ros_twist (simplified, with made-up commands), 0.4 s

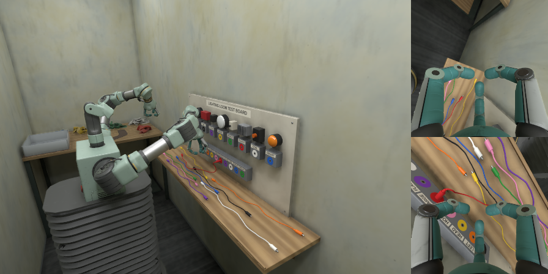R 546 -31 133, 9 -24 -97, -35 90 -26, 31, tips 0 -27 133, 18 10 133, -19 11 133. L 435 483 286, 29 51 -81, 40 71 58, 21, tips 0 19 133, 16 -9 133, -16 -9 133. Base. Camera -1 -1140 640, 44 84 -31, 88 -48 -4

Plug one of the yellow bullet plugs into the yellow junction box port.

right_twist: {linear: {x: 0.007, y: -0.047, z: -0.062}, angular: {x: -0.36, y: -0.09, z: -0.51}}
right_gripper: {position: 0.023}
right_thumb: {thumb_x: 0.000, thumb_y: 0.017, thumb_z: 0.000}
right_index: {index_x: -0.005, index_y: -0.004, index_z: 0.000}
right_middle: {middle_x: 0.002, middle_y: -0.003, middle_z: 0.001}
left_twist: {linear: {x: 0.000, y: 0.000, z: 0.000}, angular: {x: 0.00, y: 0.00, z: 0.00}}
left_gripper: {position: 0.021}
left_thumb: {thumb_x: 0.000, thumb_y: 0.000, thumb_z: 0.000}
left_index: {index_x: 0.000, index_y: 0.000, index_z: 0.000}
left_middle: {middle_x: 0.000, middle_y: 0.000, middle_z: 0.000}
cmd_vel: {linear: {x: 0.000, y: 0.000}, angular: {z: 0.000}}
